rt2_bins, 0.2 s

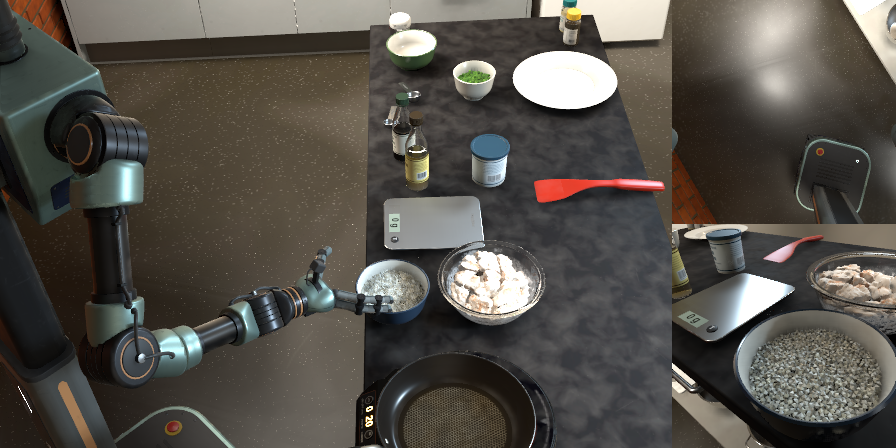R 428 -388 124, 97 -10 -23, -10 -99 -1, 126, tips 0 -97 131, 12 94 134, -12 94 134. L 334 334 563, 40 15 -91, 19 -98 -7, 126, tips 0 75 145, 12 -74 147, -12 -74 147. Camera -357 -1308 1396, 46 57 -68, 73 -68 -8

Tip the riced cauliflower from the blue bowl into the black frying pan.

0 128 118 103 127 130 112 0 128 125 125 128 131 126 128 131 126 128 128 128 128 128 128 0 128 128 128 128 128 128 128 128 128
